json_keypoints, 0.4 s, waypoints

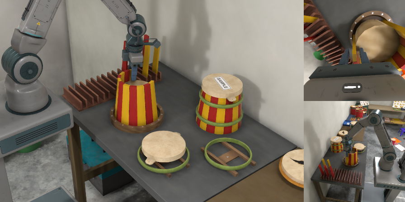R 473 -84 163, -1 12 -99, -41 -91 -11, 32. Camera -479 -1368 1071, 53 65 -54, 78 -63 1
{"arm": {"points": [475.0, -98.8, 282.3, 484.1, -60.8, 165.9, 462.8, -107.7, 160.5]}}

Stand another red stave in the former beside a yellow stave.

{"arm": {"points": [481.2, -97.6, 332.0, 489.6, -59.6, 215.6, 469.1, -106.9, 210.1]}}
